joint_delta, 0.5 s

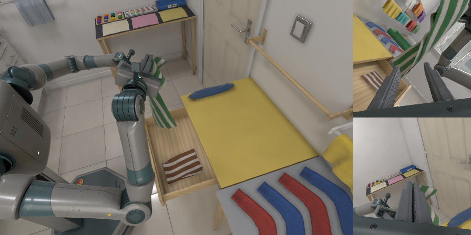R joints 60 16 -21 115 72 -69 27, 626 32 1246, 38 92 -11, 82 -39 -42, 3. L joints 26 61 -29 108 142 -45 -22, 576 222 992, 29 -95 -6, -57 -23 79, 50. Torso joints 646. Base. Camera 582 -583 1641, 12 63 -77, 95 -29 -9

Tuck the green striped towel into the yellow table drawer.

R554492503481503483533498 L450479513505533529682500 B500500500
